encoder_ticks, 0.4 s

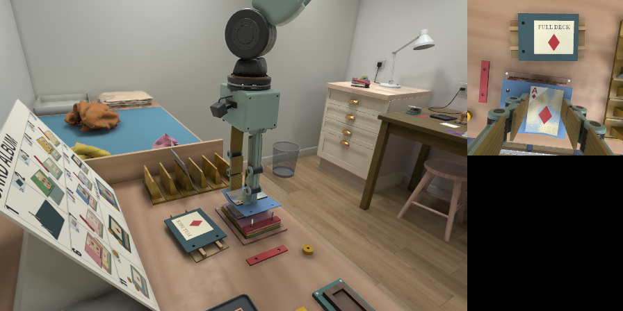R joints 47 52 87 0 41 134, 625 -652 886, 0 -1 -100, -2 -100 1, 59. Torso joints 158. Base. Camera 927 -168 1218, -45 -80 -40, -88 48 3
2588,2640,3039,2043,2510,3573,59,158,0,0,2048

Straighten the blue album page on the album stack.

2588,2639,3040,2049,2515,3559,58,158,0,0,2048
